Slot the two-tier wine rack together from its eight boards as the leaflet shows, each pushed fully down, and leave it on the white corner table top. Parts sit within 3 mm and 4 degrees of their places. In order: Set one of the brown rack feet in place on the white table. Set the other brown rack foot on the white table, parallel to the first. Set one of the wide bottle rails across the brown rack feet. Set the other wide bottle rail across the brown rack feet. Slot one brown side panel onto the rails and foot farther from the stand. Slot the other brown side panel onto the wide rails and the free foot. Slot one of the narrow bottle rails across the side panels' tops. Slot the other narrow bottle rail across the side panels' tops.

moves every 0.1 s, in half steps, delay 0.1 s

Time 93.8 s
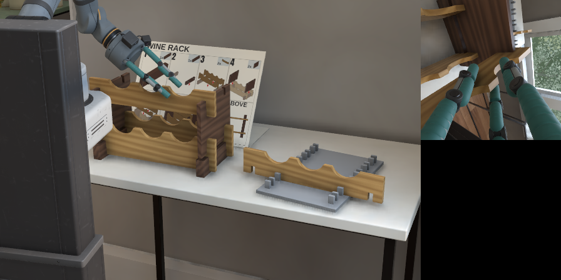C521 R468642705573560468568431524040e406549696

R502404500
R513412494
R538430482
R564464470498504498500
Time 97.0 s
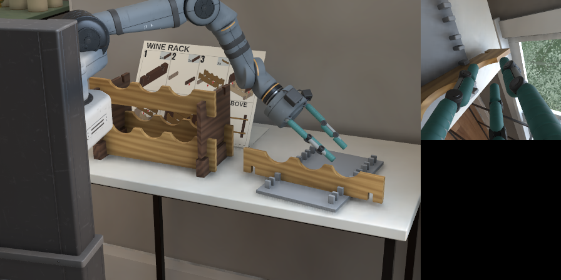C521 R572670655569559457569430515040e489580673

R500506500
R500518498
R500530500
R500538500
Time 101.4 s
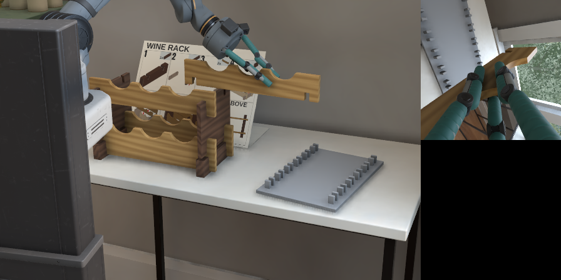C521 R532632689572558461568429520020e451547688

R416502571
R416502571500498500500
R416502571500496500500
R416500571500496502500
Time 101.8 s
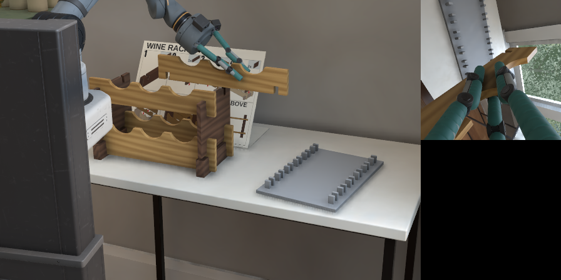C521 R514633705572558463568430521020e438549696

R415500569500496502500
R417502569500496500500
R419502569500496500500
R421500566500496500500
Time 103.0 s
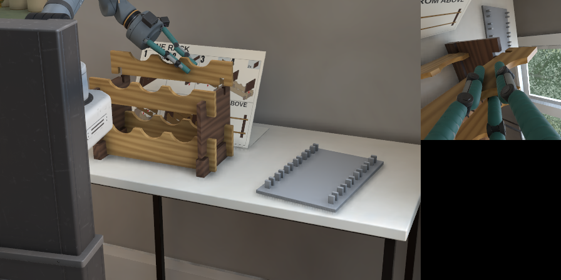C521 R480635733574558467567430525020e416560709

hold
hold
R500500498
R500504498
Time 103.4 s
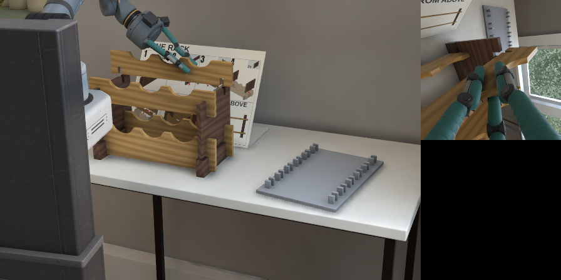C521 R480636733574559467567430525020e416560709

R502508500
R502510500
R500510500
R498510500
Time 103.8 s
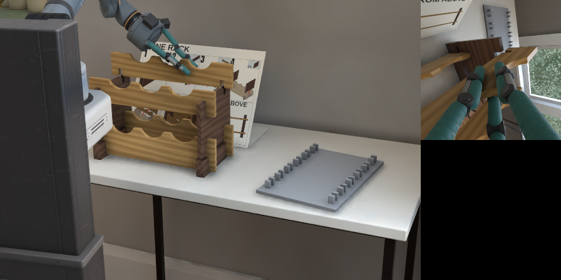C521 R480637733574559467567430525020e417561709

R498510500
R500512498
R500512500
R500510500
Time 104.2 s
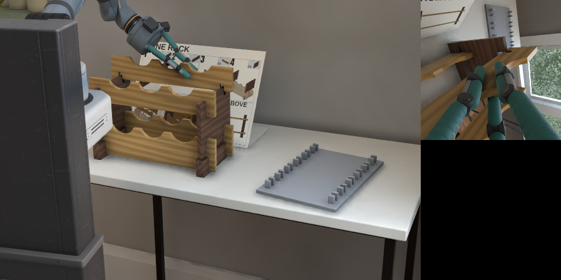C521 R480640733574559467567430525020e417562710

R500510500
R500510500
R500510500
R500510500
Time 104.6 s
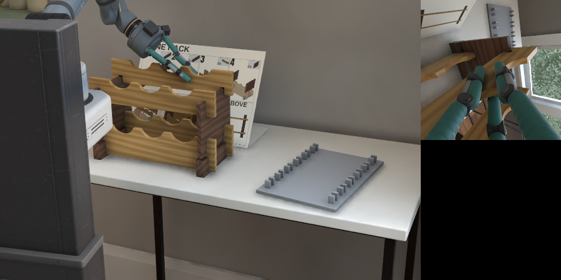C521 R480642733574559467567430525020e417564711

R500510500
R500510500
R500510500
R500510500
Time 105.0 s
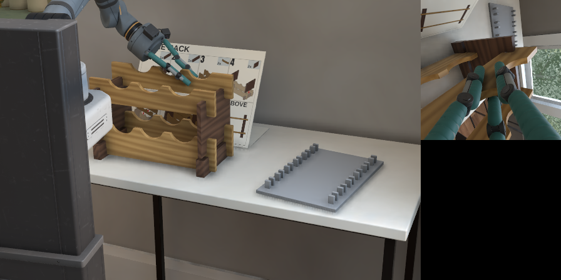C521 R480645733574559467567430525020e417566711

R500510500
R500510500
R500510500
R500510500
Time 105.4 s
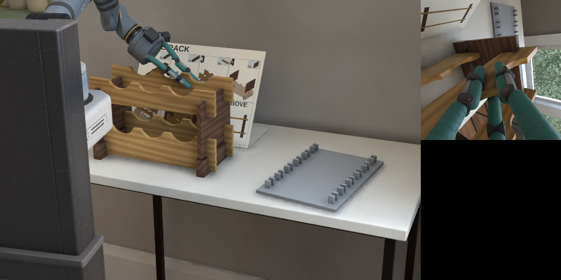C521 R480647733574559467567430525020e417567712

R500508500
R498506500
hold
R500506498500500500500
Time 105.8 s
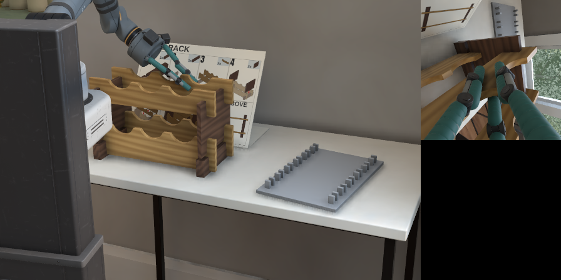C521 R480648733574558467567430525020e417568712

hold
hold
R500500500
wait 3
R500500500500500500520
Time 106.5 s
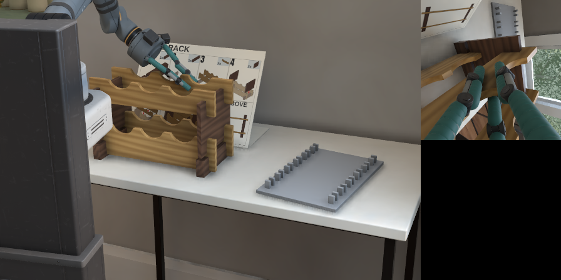C521 R480648733574558467567430525020e417568712

hold
hold
hold
hold
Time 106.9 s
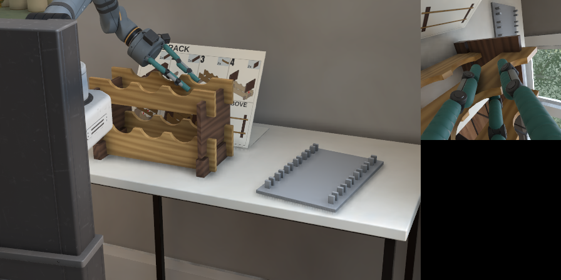C521 R480648733574558467567430525037e417568712

hold
R500494500
R500478500
R500456498
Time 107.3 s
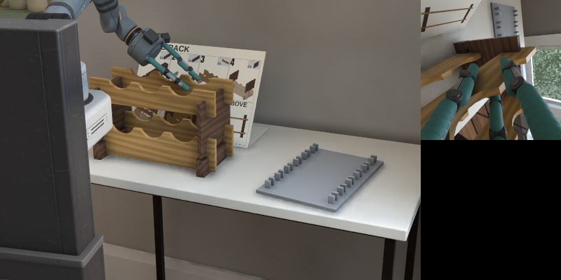C521 R480647733574558467567430525040e417568712

R497430496500498500500
R497414490500496500540
R490410475500488500500
R484418462500480500500
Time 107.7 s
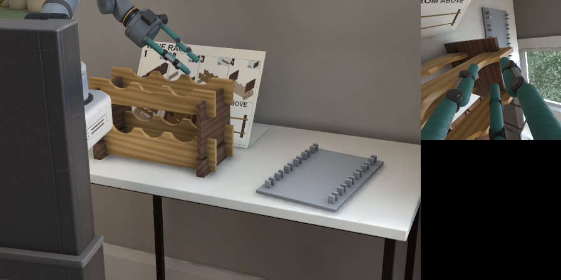C521 R480631731575559470566430527042e415557707

R479434451500474498500
R479456451498474498500
R483484464498480500500
R491502481498490500500
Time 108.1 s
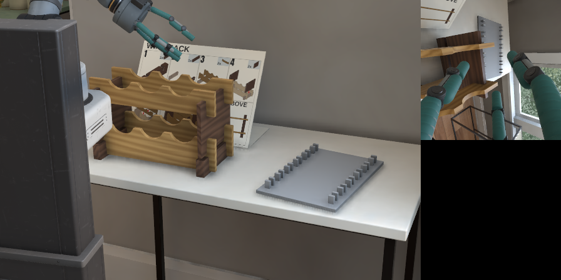C521 R475619721580558486559429539074e409537691

R497506492
R500504498498500500500
hold
hold
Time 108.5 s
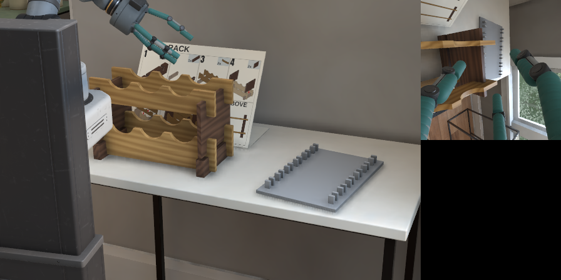C521 R474620720580558488558430542080e407535687

hold
hold
hold
hold
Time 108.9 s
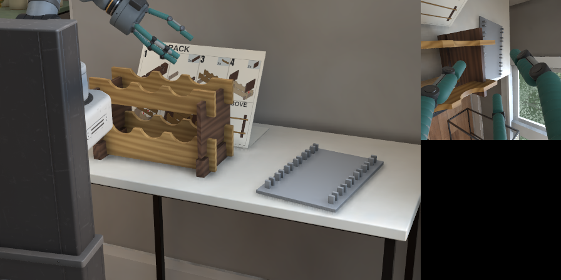C521 R474620720580558487558430542080e407535688

hold
hold
hold
hold
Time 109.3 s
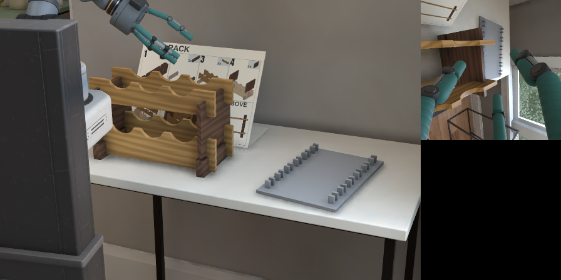C521 R474620720580558487558430542080e407535688

hold
hold
hold
hold
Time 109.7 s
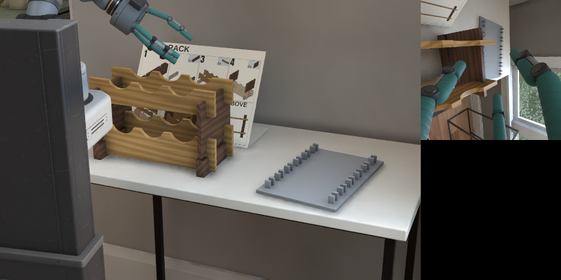C521 R474620720580558487558430542080e407535688

done
